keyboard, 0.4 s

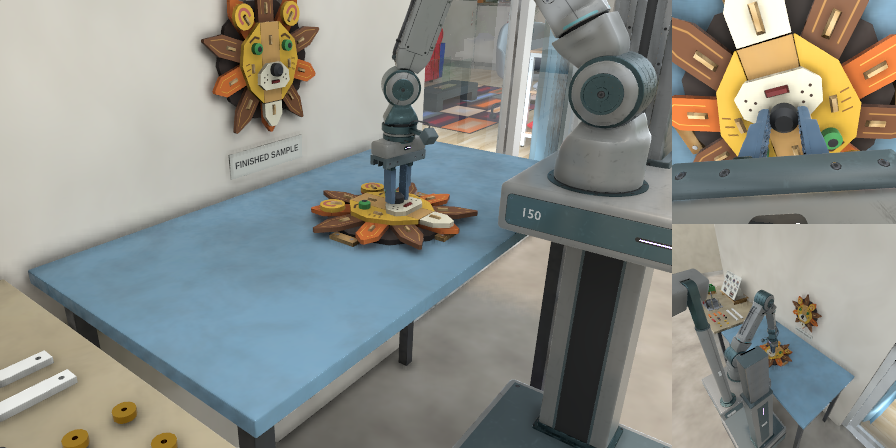R 122 425 1143, 0 100 0, -77 0 -64, 28. Base. Camera 1302, 0 39 92, 100 1 0

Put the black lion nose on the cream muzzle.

> f1 z15
